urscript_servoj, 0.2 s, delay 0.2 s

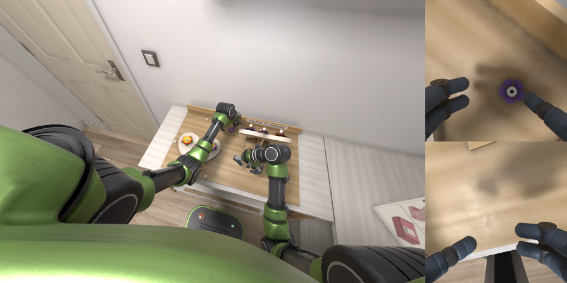R joints -14 -5 127 37 -101 128, 398 -74 111, 0 0 -100, -17 -99 0, 42, tips 0 -30 130, 12 29 131, -12 29 131. L joints -14 25 78 19 -70 129, 668 72 48, 14 16 -98, 52 -85 -7, 62, tips 0 40 139, 12 -39 140, -12 -39 140. Torso joints 621. Base. Camera 99 18 811, 49 14 -86, 28 -96 0
servoj([-0.2500, -0.0925, 2.2219, 0.6388, -1.7545, 2.2361]) # right
rq_move(171) # right
set_thumb([0.000, -0.030, 0.130]) # right
set_index([0.012, 0.029, 0.131]) # right
set_middle([-0.012, 0.029, 0.131]) # right
servoj([-0.2370, 0.4281, 1.3559, 0.3340, -1.2136, 2.2490]) # left
rq_move(129) # left
set_thumb([0.000, 0.040, 0.139]) # left
set_index([0.012, -0.039, 0.140]) # left
set_middle([-0.012, -0.039, 0.140]) # left
set_torso([0.621])
set_base([0.000, 0.000, 0.0000])

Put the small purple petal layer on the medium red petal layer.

servoj([-0.2501, -0.0932, 2.2228, 0.6388, -1.7547, 2.2363]) # right
set_index([0.012, 0.028, 0.131]) # right
servoj([-0.2057, 0.5112, 1.2171, 0.4457, -1.1849, 2.3971]) # left
set_middle([-0.012, -0.039, 0.141]) # left
set_base([0.000, 0.000, 0.0002])
